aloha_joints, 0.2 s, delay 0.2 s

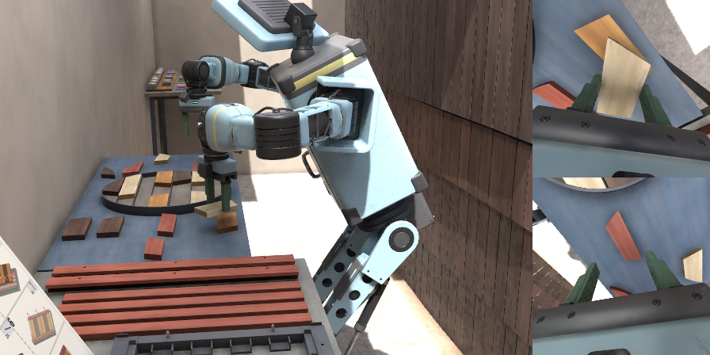R joints 118 68 -82 120 96 -98 -22, 421 -328 135, 0 0 -100, 97 -26 0, 70. L joints 121 63 -99 134 89 -85 105, 367 254 66, 0 0 -100, -56 83 0, 57. Torso joints 415. Base. Camera 378 1873 583, -8 -96 -27, -100 9 -2
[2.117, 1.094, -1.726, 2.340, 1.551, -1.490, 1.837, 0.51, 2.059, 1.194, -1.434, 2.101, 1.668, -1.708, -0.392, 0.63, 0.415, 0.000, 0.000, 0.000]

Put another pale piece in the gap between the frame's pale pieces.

[2.105, 0.719, -1.711, 2.216, 1.573, -1.464, 1.298, 0.42, 2.058, 1.195, -1.435, 2.101, 1.667, -1.707, -0.393, 0.63, 0.415, 0.000, 0.000, 0.000]
